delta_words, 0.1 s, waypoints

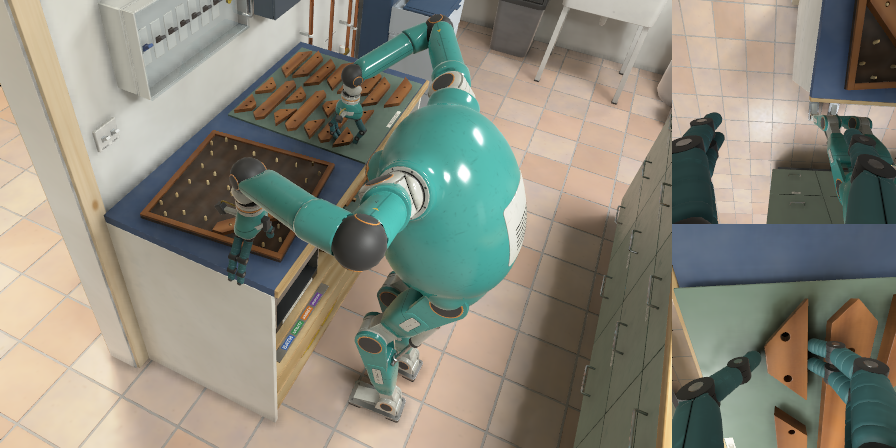R 110 1184 1570, -1 100 1, -90 -1 43, 49, tips 0 -34 145, 12 33 146, -12 33 147. L -124 985 856, 0 100 1, 43 -1 90, 126, tips 0 75 145, 12 -74 147, -12 -74 147. Base. Camera 1209, 4 71 70, 100 -6 0

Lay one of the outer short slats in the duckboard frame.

R tipaway 0 close 13t500509500i500491500m500495500 L right 0 tipaway 0 B500500500
